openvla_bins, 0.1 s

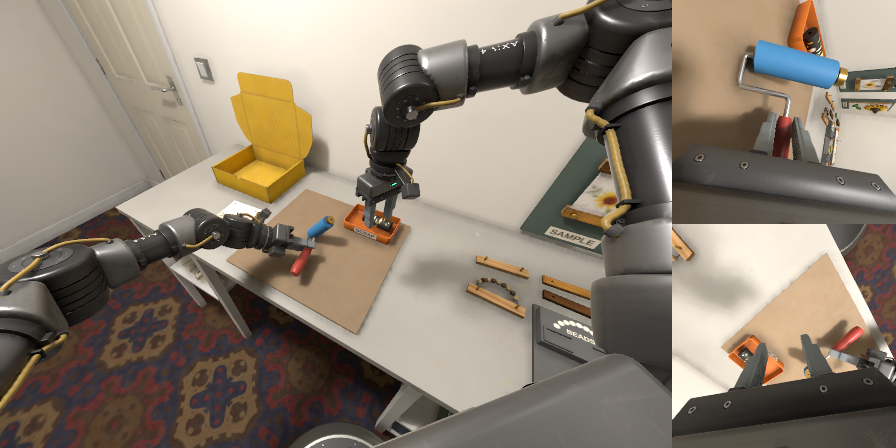R 99 -15 566, 0 72 69, -83 38 -40, 46. L -80 66 717, 83 23 51, 56 -39 -73, 22. Base. Head -16 44. Camera 1412, 0 -72 -69

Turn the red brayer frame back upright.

128 128 128 128 128 128 107 125 128 131 134 120 138 0 128 128 128 128 128
